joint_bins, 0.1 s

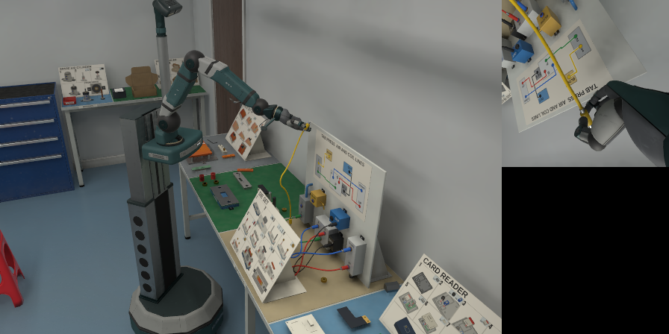R joints -4 22 104 -22 -118, 759 9 1411, 88 -47 9, 45 73 -51, 3, tips 17 34 106, 19 58 108, 6 46 62. Torso joints 859. Base. Camera 1234 -1655 2063, -37 82 -44, 91 41 0

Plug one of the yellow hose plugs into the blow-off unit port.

128 128 128 128 128 0 128 128 128 128 128 128 128 128 128 128 128 128 128
